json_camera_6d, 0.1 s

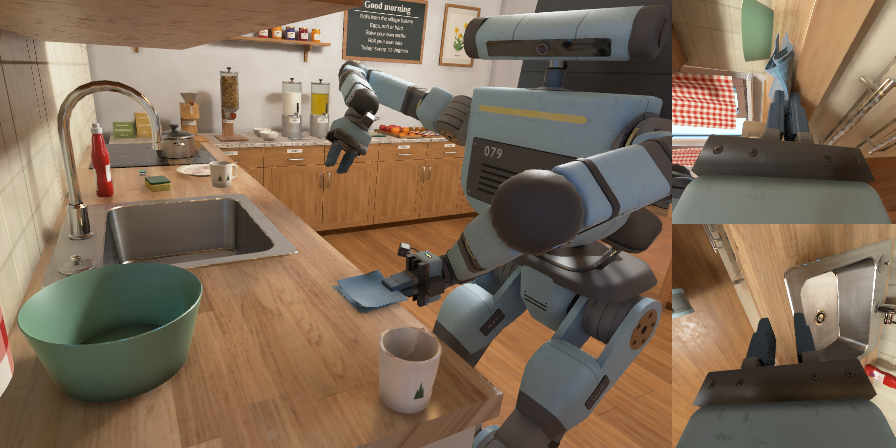R 3 -143 1029, -38 90 -20, -78 -43 -45, 26. L 109 126 834, -90 21 -37, 6 92 38, 6. Camera 396, 4 -94 -33
{"right": {"position": [0.003, -0.143, 1.029], "rotation": [0.491, 0.017, -0.871, -0.784, -0.428, -0.450], "gripper": 0.026}, "left": {"position": [0.109, 0.126, 0.834], "rotation": [-0.425, -0.319, 0.847, 0.060, 0.924, 0.378], "gripper": 0.006}}

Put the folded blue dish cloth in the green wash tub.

{"right": {"position": [0.003, -0.143, 1.029], "rotation": [0.491, 0.017, -0.871, -0.784, -0.428, -0.450], "gripper": 0.026}, "left": {"position": [0.109, 0.121, 0.832], "rotation": [-0.425, -0.315, 0.849, 0.082, 0.920, 0.383], "gripper": 0.000}}
